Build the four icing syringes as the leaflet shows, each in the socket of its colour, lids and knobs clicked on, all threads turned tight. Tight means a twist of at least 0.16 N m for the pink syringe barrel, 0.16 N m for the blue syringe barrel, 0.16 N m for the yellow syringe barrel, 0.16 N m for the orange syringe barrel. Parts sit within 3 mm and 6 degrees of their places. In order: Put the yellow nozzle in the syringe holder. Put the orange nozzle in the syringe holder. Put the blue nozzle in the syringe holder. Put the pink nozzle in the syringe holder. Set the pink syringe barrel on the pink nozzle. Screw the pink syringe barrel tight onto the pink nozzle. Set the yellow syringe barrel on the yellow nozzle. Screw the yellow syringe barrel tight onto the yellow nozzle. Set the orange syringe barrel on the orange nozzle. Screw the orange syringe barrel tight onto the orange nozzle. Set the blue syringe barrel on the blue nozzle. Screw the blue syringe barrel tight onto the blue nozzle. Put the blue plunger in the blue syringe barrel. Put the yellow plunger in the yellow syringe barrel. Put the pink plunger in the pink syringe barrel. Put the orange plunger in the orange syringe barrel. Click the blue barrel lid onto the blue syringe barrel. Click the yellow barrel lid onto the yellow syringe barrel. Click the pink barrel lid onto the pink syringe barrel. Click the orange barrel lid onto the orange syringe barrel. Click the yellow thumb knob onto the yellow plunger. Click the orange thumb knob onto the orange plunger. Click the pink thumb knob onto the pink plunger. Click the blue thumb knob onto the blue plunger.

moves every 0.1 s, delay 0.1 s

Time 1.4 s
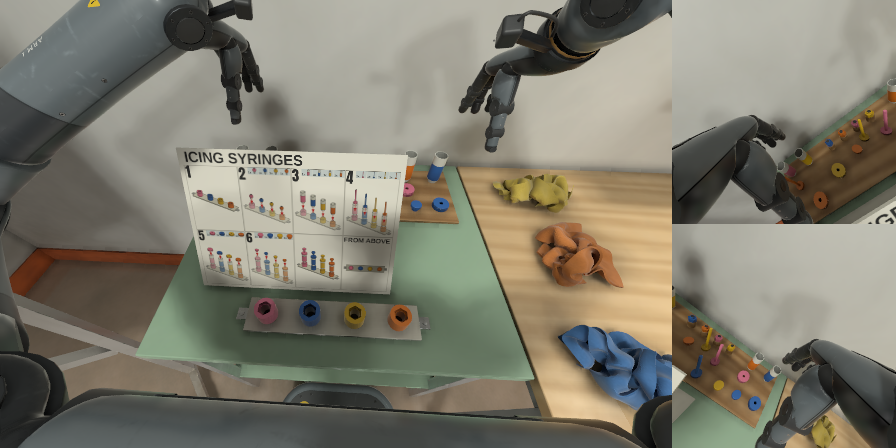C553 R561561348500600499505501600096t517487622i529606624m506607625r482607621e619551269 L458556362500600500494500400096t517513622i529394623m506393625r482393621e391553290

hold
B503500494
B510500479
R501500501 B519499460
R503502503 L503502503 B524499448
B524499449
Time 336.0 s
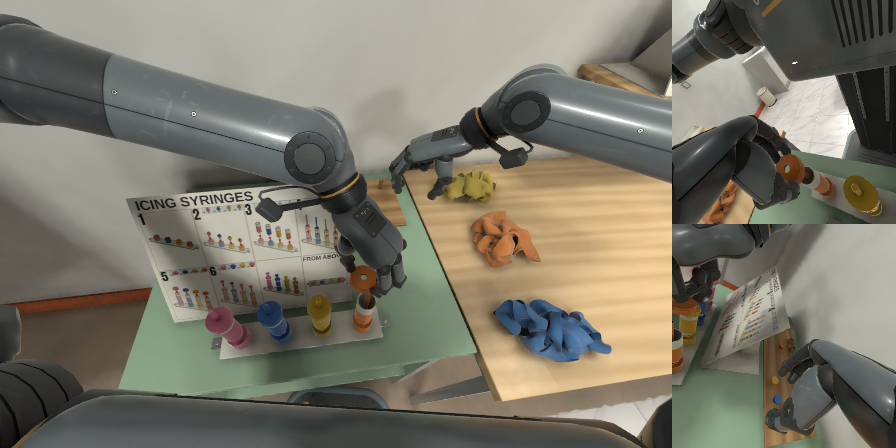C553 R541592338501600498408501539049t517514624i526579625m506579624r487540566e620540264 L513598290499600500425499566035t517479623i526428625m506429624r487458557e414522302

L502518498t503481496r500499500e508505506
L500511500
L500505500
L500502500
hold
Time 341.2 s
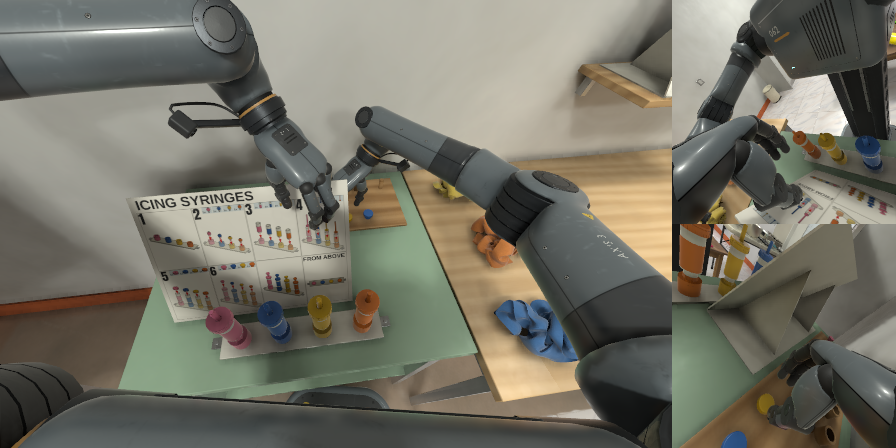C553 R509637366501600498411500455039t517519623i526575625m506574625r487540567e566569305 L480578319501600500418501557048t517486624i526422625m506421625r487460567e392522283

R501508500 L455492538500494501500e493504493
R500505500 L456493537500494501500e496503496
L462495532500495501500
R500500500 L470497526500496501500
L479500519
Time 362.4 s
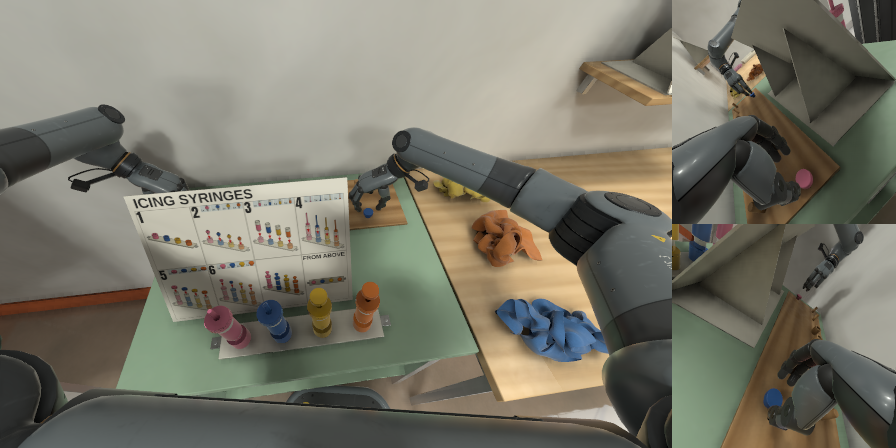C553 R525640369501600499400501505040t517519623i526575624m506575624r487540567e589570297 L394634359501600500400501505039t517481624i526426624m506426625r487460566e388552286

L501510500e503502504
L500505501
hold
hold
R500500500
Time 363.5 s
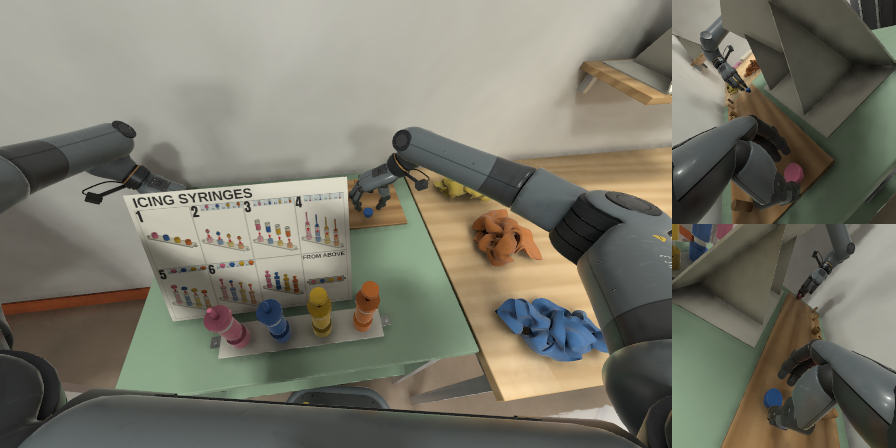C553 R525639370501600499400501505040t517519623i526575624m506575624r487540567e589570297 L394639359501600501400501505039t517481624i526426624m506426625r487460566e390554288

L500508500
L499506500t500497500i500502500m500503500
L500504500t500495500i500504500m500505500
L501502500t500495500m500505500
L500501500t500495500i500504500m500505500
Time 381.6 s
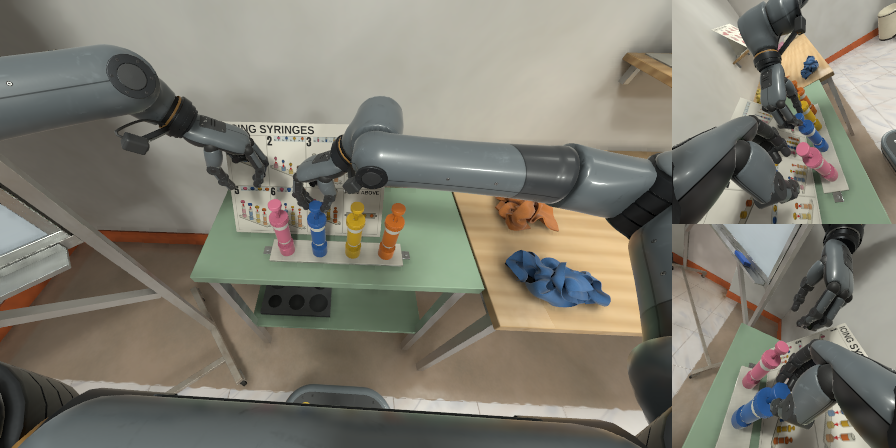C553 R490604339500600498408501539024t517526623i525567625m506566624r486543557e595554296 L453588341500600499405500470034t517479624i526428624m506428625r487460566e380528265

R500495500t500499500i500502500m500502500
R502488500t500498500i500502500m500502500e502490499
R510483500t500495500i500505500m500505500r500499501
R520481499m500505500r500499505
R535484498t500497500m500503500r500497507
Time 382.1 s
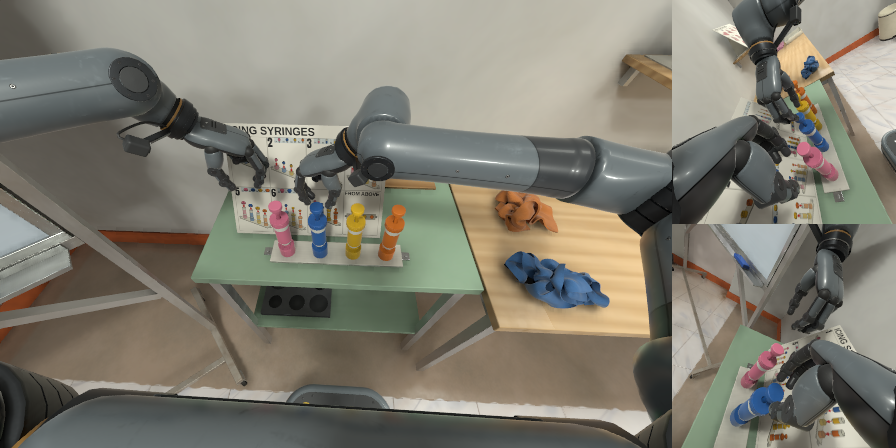C553 R496597339499600498408500539034t517522623i526572625m506571624r487542560e599551294 L453589341501600499405500470034t517478624i526428624m506428625r487460566e380529265

R548487498500500499500r500498507
R556491498r500499505
R560494499
R562495499
R562496498e524484458
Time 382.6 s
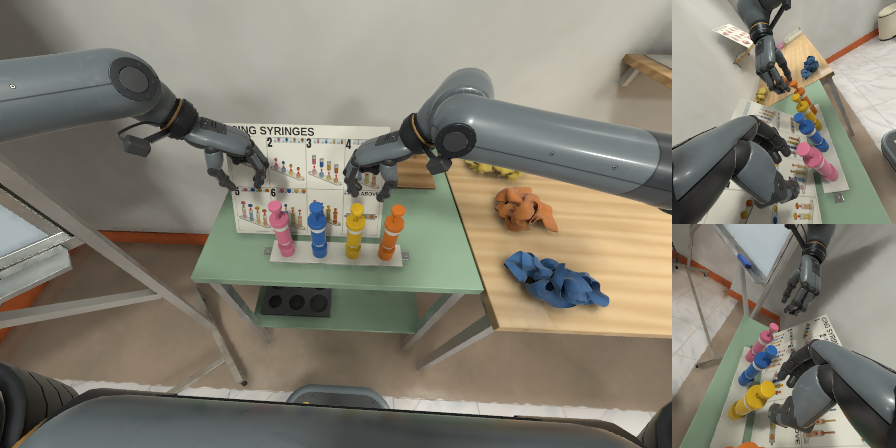C553 R524593338500600498408500539035t517521623i526572625m506572624r487540566e616545274 L453589342501600499405500470034t517478624i526428624m506428625r487460566e380529265

R561496498500499499500
R559496499
R552497499500500499500
R543498499
R531498500
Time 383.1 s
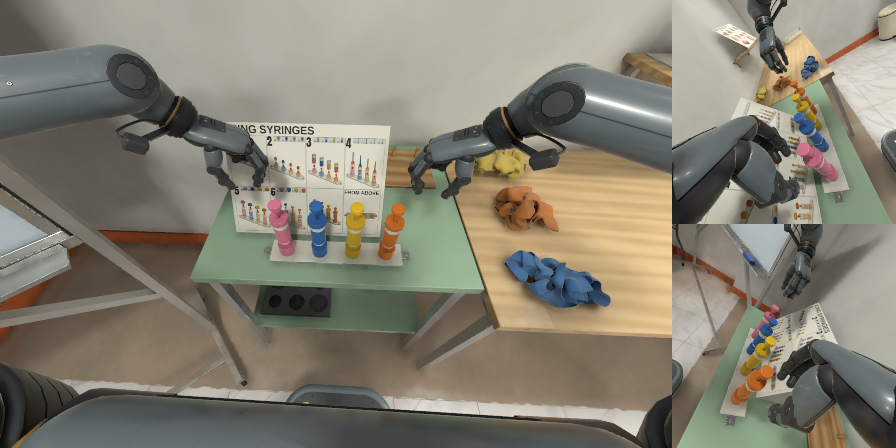C553 R553590337500600499408500539035t517521623i526572625m506572624r487540566e623538256 L453588342500600499405500470034t517478624i526428624m506428625r487460566e380528265

R520498500
R509499500
hold
hold
hold
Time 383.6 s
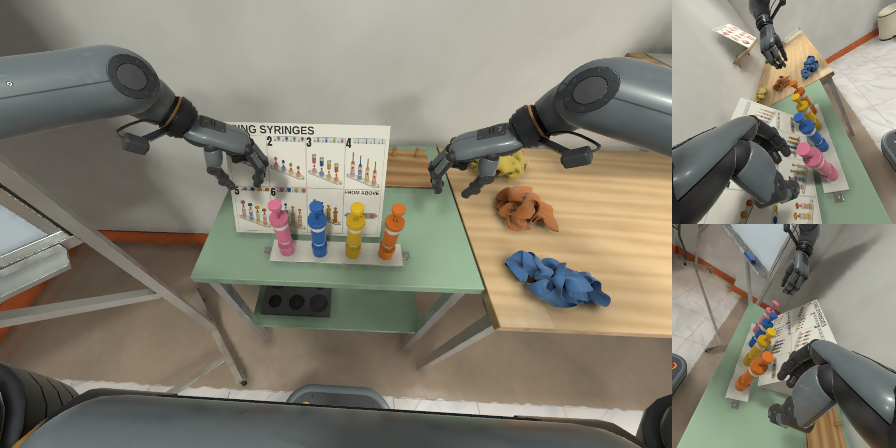C553 R558590337500600498408501538035t517521623i526572625m506572624r487540566e624537253 L453588342500600499405500470034t517478624i526428624m506428625r487460566e380528265

hold
hold
hold
hold
hold
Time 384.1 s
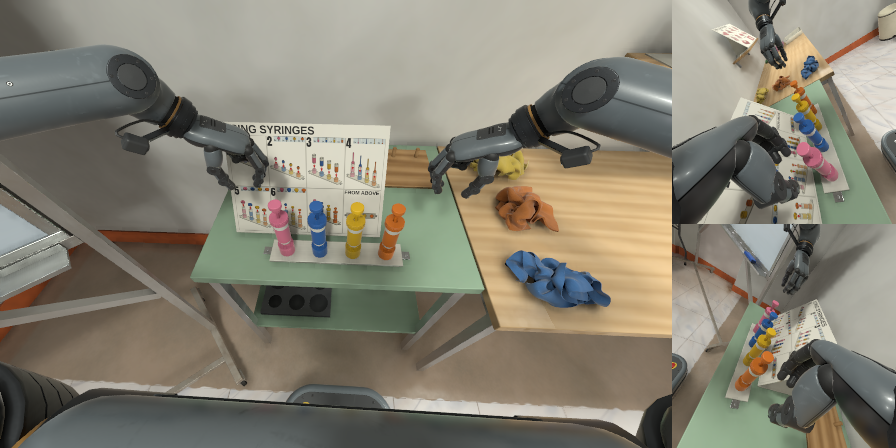C553 R558590337500600498408501539035t517521623i526572625m506572624r487540566e624537253 L453588342500600499405500470034t517478624i526428624m506428625r487460566e380528265

done
